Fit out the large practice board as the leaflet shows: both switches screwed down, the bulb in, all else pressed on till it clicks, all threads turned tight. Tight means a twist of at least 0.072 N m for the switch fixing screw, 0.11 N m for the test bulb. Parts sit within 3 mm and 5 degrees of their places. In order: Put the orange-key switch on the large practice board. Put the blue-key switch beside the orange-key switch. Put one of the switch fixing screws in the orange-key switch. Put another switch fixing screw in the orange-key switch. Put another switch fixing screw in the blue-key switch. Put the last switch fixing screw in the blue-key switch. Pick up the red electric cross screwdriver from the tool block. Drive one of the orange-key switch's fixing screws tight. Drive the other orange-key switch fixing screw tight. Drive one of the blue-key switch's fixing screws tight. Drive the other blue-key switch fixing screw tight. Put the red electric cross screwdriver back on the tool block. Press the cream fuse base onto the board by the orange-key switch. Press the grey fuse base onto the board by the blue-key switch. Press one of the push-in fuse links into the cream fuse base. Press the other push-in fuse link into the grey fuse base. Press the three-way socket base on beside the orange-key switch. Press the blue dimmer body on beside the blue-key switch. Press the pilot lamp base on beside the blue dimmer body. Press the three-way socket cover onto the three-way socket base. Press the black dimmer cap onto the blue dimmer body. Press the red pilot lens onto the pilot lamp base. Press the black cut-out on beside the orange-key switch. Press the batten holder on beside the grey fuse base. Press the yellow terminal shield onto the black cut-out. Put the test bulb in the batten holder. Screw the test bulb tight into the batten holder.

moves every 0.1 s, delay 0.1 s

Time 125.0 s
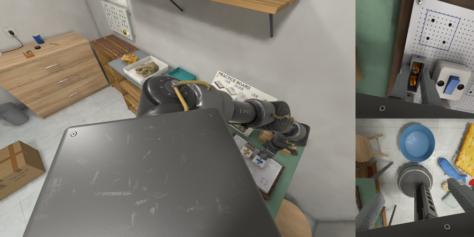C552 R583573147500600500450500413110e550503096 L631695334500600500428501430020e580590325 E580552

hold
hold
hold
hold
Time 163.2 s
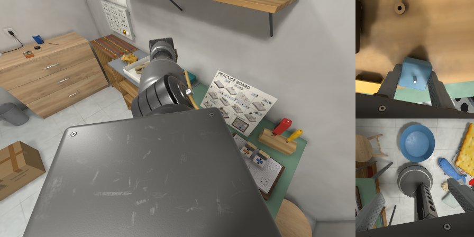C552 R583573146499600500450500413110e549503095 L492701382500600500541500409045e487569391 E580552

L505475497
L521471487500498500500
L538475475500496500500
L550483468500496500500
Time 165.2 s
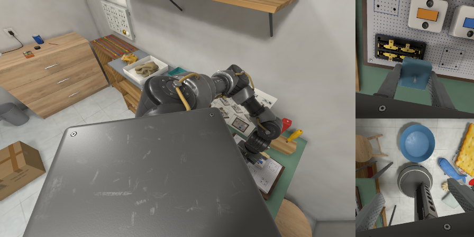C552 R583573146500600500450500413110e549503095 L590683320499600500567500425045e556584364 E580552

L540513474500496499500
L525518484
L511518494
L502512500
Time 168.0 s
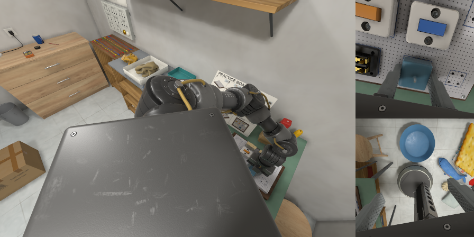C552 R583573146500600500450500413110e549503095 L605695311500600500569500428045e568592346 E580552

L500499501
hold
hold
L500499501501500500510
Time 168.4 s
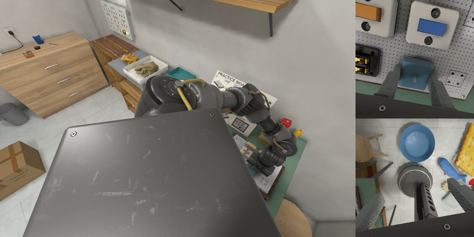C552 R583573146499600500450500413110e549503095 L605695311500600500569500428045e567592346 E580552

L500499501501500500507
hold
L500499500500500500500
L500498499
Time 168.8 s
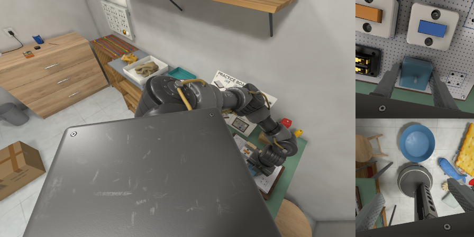C552 R583573146499600500450500413110e549503095 L605694311500600501570500428052e567592345 E580552

L500487500
L498474502
L489466513
L477466527500501500500
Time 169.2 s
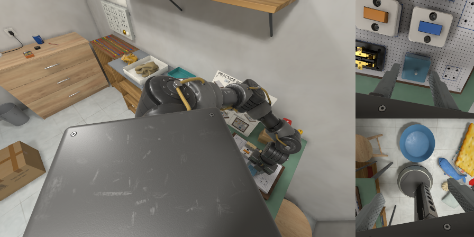C552 R583573146499600500450500413110e549503095 L604687312501600500570500428052e567589348 E580552

L465477541500502500500
L457491549500503500489
L453500553500503501500
L453502553499503501500
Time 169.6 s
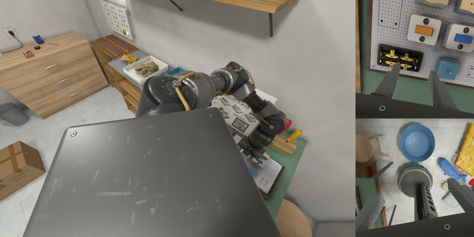C552 R583573146499600500450500413110e549503095 L589679329501600501567500426042e555582366 E580552

L454502552e449486537
L454502552500502500500
L455502551500503500500
L453502553500503501500
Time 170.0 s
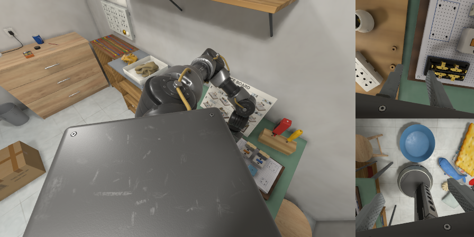C552 R583573146499600500450500413110e549503095 L570680351501600501564500424041e534577381 E580552

L455501552500503500500
L454502553500503500500
L455502551
L455501551500502500500
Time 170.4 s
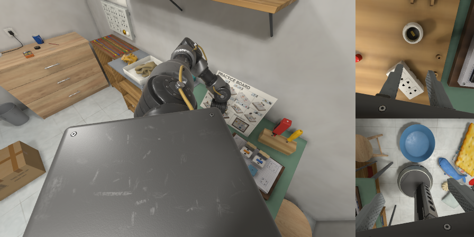C552 R583573146499600500450500413110e549503095 L551681373500600500561500421041e511571390 E580552

L455501551500503500500
L454502552500503500500
L456502551500502500500
L455502552500502500500
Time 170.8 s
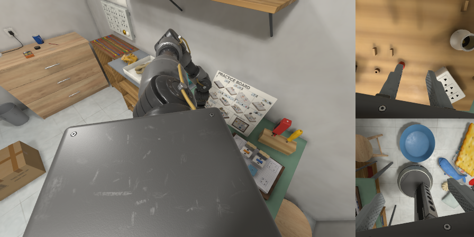C552 R583573146499600500450500413110e549503095 L532682394500600500558500419041e495564393 E580552

L455501552500503500500
L454501553500503500500
L455502552500502500500
L456504551501502500500
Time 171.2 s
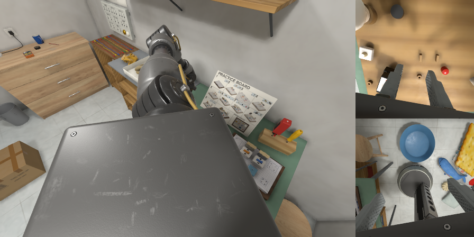C552 R583573146499600500450500413110e549503095 L513683417500600499555500416041e487561393 E580552

L460510546501502500500
L465517539501502500500
L478521524
L491520510
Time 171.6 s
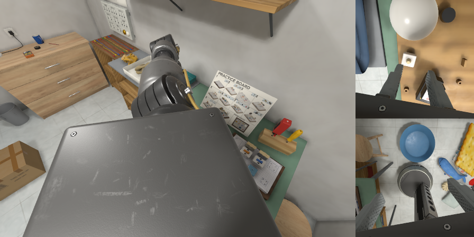C552 R583573146500600500450500413110e549503095 L497688435500600500552500415041e489568392 E580552

L498512502500500500500
L500504500
hold
hold
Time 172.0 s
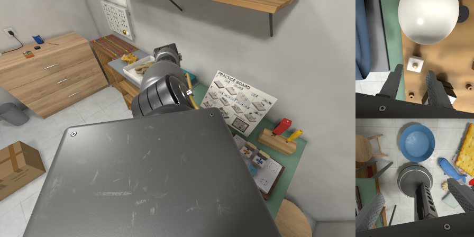C552 R583573146499600500450500413110e549503095 L496692436500600500552500415041e491575390 E580552

L500508500501501500500
L501515500500502500500
L501519500
L500518500
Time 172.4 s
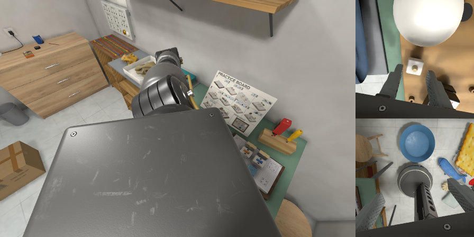C552 R583573146499600500450500413110e549503095 L496696436500600500551500414041e493578390 E580552

L500515499
L501510500501501500500
L500505500
hold
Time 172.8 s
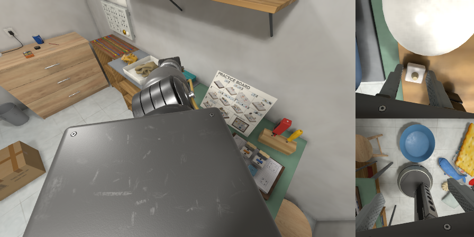C552 R583573146499600500450500413110e549503095 L496701436500600500550500413041e494586387 E580552

hold
L500499500500500500460
hold
L500500500
hold
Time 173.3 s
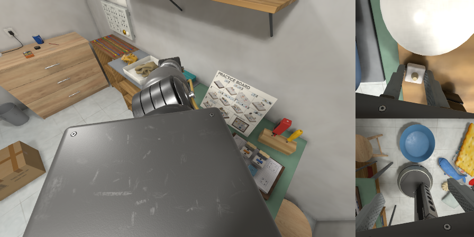C552 R583573146499600500450500413110e549503095 L496701436500600500550500413030e494586387 E580552

hold
hold
L502487499
L506475495500499500500e497463513
L518470480500498500500
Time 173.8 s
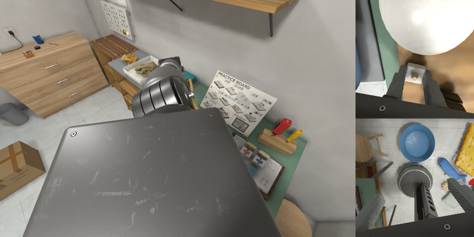C552 R583573146499600500450500413110e549503095 L497700435500600500550500413029e494584388 E580552

L532475461499498500500
L541483451499498500500
L545491449499498501500
L547496448499498501500
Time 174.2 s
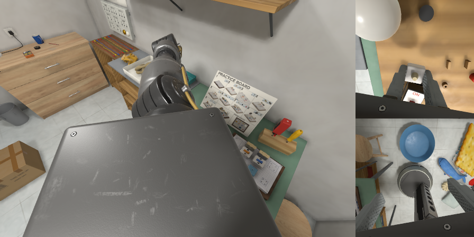C552 R583573146500600500450500413110e549503095 L508690422500600501553500415029e491566392 E580552

L546497449500498500500
L546498447500497500500
L546497448499497500500
L546497448499497500500e530508498
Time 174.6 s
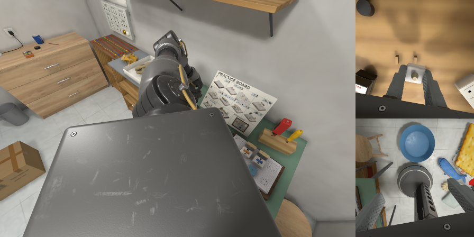C552 R583573146499600500450500413110e549502095 L527688400500600501556501417029e495566392 E580552

L546496448e534510496
L547497447500498500500
L545498448500497500500
L546497448500497500500
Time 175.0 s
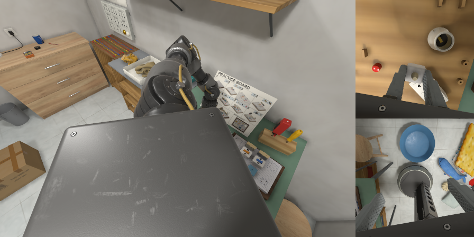C552 R583573146500600500450500413110e549503095 L546687379500600500559500419029e508570391 E580552

L545496448500498500500
L546497447500498500500
L545497448500497501500e553513476
L546497448500497500500e554511472
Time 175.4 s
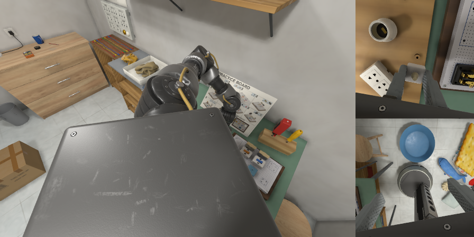C552 R583573146500600500450500413110e549503095 L566686357500600500561500421029e527577384 E580552

L547497448500498500500
L546497448500498500500
L545496448500497500500
L545496448500497500500
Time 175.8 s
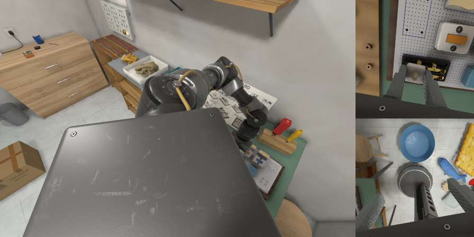C552 R583573146499600500450500413110e549502095 L585684335499600500564500424029e548582371 E580552

L546497448500497500500
L546498448
L544500449500498499500
L540507454500498499500
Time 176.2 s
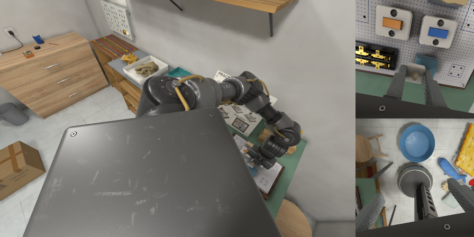C552 R583573146500600500450500413110e549502095 L604683313499600500567501426029e567585351 E580552

L533516462500498499500
L519521478
L507520492
L501513500
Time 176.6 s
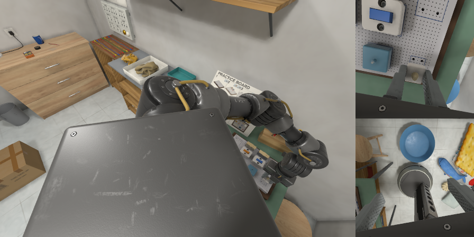C552 R583573146499600500450500413110e549503095 L618688297499600500569500428029e576589330 E580552

L500505502
hold
hold
hold
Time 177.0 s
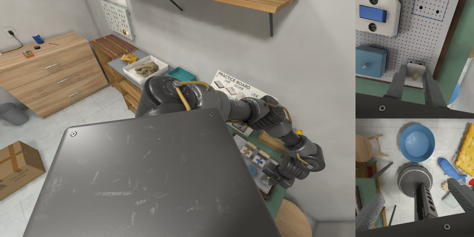C552 R583573146500600500450500413110e549503095 L618692297500600500569500428029e576591328 E580552

L499502500
L499505500501499500500
L499506500
L500506500
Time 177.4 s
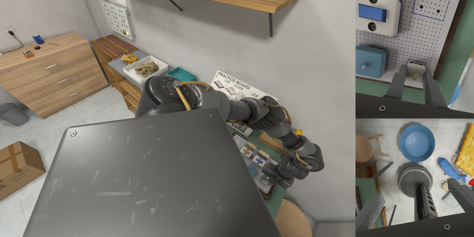C552 R583573146499600500450500413110e549503095 L618693297500600500570500428029e576592328 E580552

L500506500
L500506499
L500505500
L500506500
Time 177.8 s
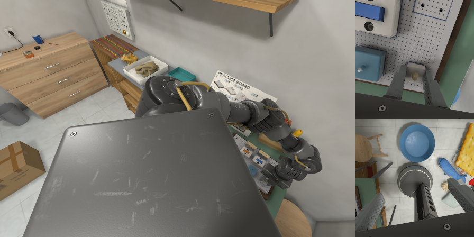C552 R583573146499600500450500413110e549503095 L618695297500600501570501429029e576593326 E580552

L500508500
L500511500
L500513500
L502501500
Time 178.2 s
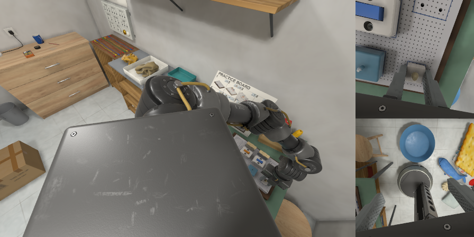C552 R583573146500600500450500413110e550503095 L619696297500600501570500428029e577594325 E580552

L501501500
hold
hold
hold
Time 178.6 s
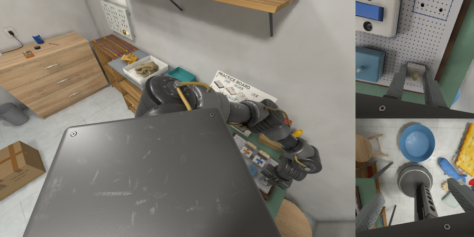C552 R583573146499600500450500413110e549503095 L618695297500600501570500428029e576593326 E580552

hold
L500500500
L500498500
hold
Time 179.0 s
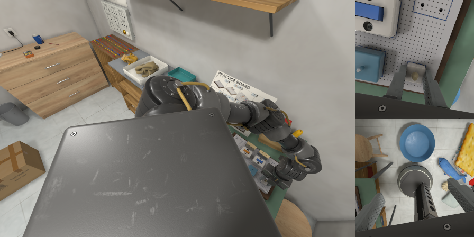C552 R583573146500600500450500413110e549503095 L618695297500600501570500428029e576593326 E580552

hold
hold
L499499500
hold
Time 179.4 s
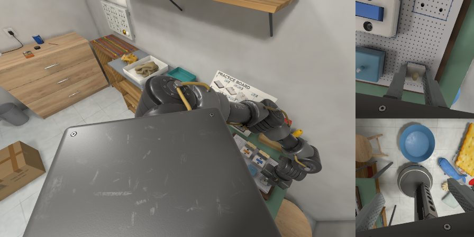C552 R583573146499600500450500413110e549503095 L618695297500600501570500429029e576593326 E580552

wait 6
L499500500500500500510
L499500500500500500506
hold
hold
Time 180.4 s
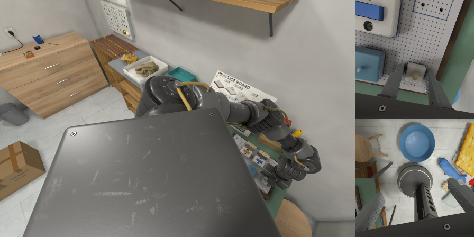C552 R583573146499600500450500413110e549503095 L618695297500600501570500428039e576593326 E580552

L501497500
L501485500
L498472502
L487464511500497501500
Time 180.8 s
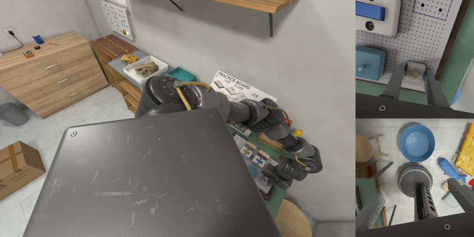C552 R583573146499600500450500413110e549503095 L618693297500600501570500428035e576592327 E580552

L474465521500493501500
L460477532499489500500
L451492539499487500530
L446501542500486501500
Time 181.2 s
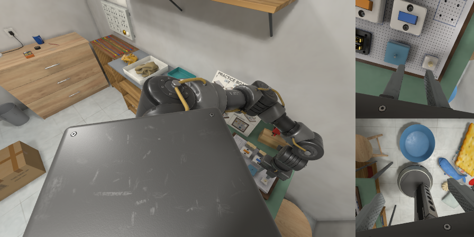C552 R583573146499600500450500413110e549503095 L608680304501600500576500435035e571586345 E580552

L446504541500487501500
L447504540500487501500
L447504541500486501500e453495542
L447504541500486501500
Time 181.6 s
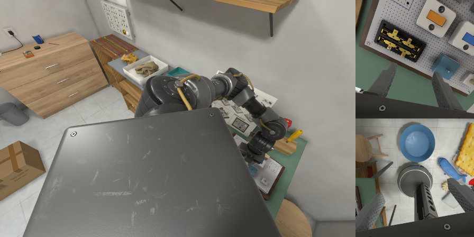C552 R583573146499600500450500413110e549503095 L586681321500600500587500451065e553587365 E580552

L447504542500486500500
L448504541499487500500
L447504542499486500500
L448504540500486500500
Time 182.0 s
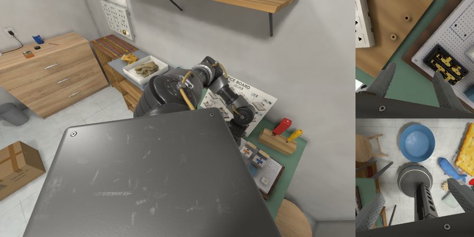C552 R583573146499600500450500413110e549503095 L564682339500600500595500470065e530583381 E580552

L449506538500487500500
L454512535500488500500
L463518529500491500500
L477521518500494500500
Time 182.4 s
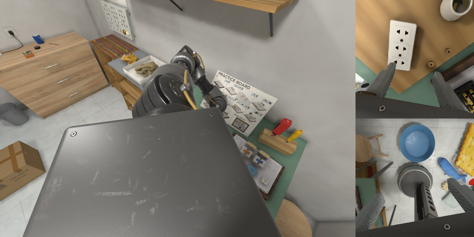C552 R583573146499600500450500413110e549503095 L544685355500600500599500488065e508577389 E580552

L490519508
L498511502
L500504500
hold
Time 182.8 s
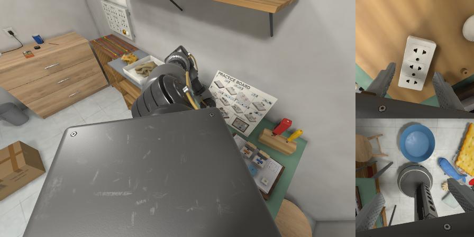C552 R583573146499600500450500413110e549503095 L537693360500600500600500494065e504578389 E580552

hold
L500507500
L500514500
L500518500e508509496
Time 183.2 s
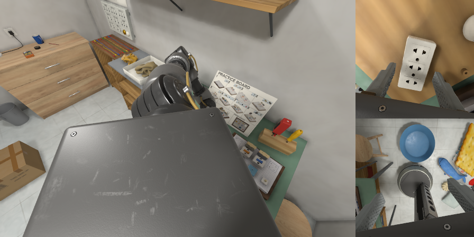C552 R583573146500600500450500413110e549503095 L537694360500600500600500494065e505579389 E580552

L500518500
L501514500
L499509500
L500504500
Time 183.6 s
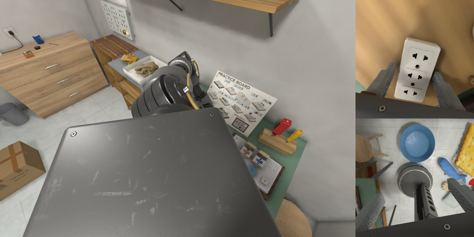C552 R583573146499600500450500413110e549503095 L537701360500600500600500494065e507583387 E580552

L500502500
hold
L500500500500500500460
L500500500500500500460
